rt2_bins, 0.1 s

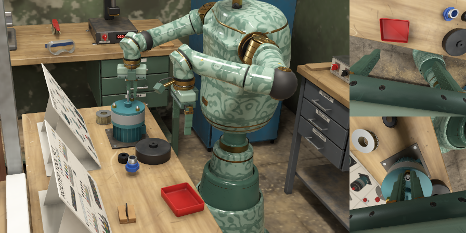R 431 -72 168, 0 0 -100, -97 24 0, 12. L 372 382 263, 0 0 -100, 0 -100 0, 110. Base. Camera 822 1706 979, -27 -85 -45, -96 29 4

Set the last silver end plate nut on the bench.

0 128 128 129 128 128 139 255 128 128 128 128 128 128 0 128 128 128
